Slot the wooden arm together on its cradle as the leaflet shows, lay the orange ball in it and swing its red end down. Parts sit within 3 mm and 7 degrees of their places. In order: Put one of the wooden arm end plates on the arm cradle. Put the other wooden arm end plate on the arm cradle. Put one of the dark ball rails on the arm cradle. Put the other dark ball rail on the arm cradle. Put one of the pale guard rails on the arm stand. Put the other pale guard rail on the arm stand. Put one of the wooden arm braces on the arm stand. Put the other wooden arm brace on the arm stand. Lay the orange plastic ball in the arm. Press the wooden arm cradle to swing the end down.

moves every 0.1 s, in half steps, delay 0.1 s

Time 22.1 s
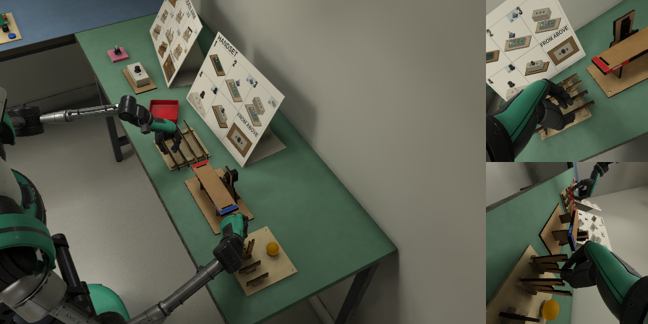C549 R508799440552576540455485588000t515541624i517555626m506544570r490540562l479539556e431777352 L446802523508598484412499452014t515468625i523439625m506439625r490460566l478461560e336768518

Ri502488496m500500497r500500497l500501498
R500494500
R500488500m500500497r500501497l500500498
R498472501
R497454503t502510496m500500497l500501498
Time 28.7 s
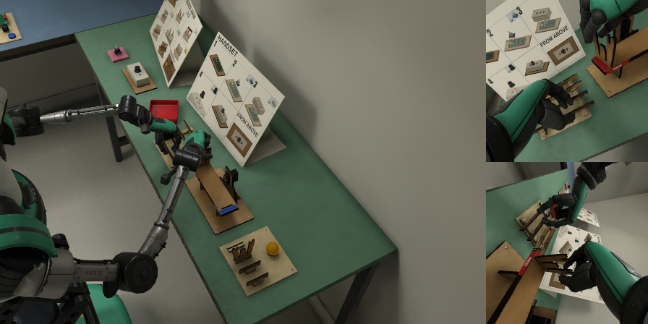C549 R479782504553575539453487587006t515532625i515562626m506544566r490542559l478541554e440766388 L446802523508598484412499452014t515468625i523439625m506439625r490460566l478461560e336769519

Rr500500504l500500503
Rm500500502r500500504l500500502
R497496497m500500502r500500502l500500502
R490488493m500500502r500500502
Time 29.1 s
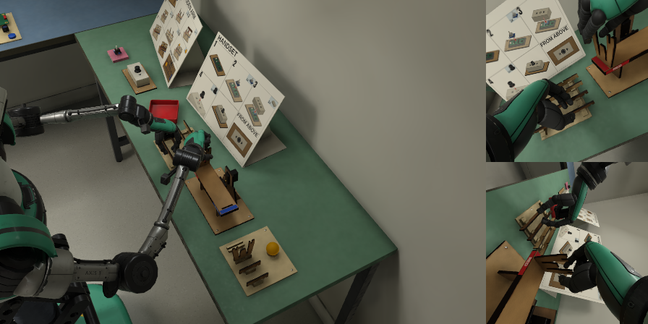C549 R478782504553575539453487587007t515531624i515563626m507543571r490540564l478540558e440766388 L446802523508598484412499452014t515468625i523439625m506439625r490460566l478461560e336769519

R484476488m500500502
R474464481m500500502r500500501
R475460468
R484466450
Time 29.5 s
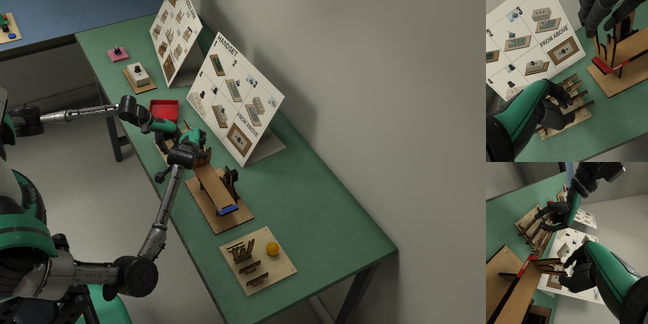C549 R474776501553575540453487587007t515531624i515563626m507543574r490540566l479539559e440766386 L446802523508598484412499452014t515468625i523439625m506439625r490460566l478461560e336769519

R500478432
R517490411501500502500
R530500399
R533504393502502504500
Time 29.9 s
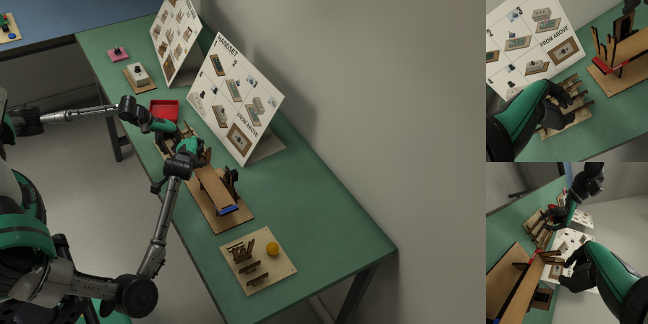C549 R475772486553575540453487587007t515531624i515563626m507543574r490540566l479539559e442768374 L446802523508598484412499452014t515468625i523439625m506439625r490460566l478461560e336769519

R535506392
R535506392
R536508394501500502500
R538512400
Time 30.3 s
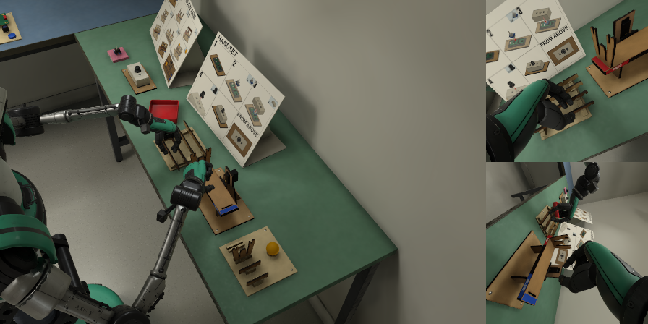C549 R482773464553575540454485588007t515531624i515563626m507543574r490540566l479539559e441768354 L446802523508598484412499452014t515468625i523439625m506439625r490460566l478461560e336769519

R543518404
R548524411
R550528416
R549528419
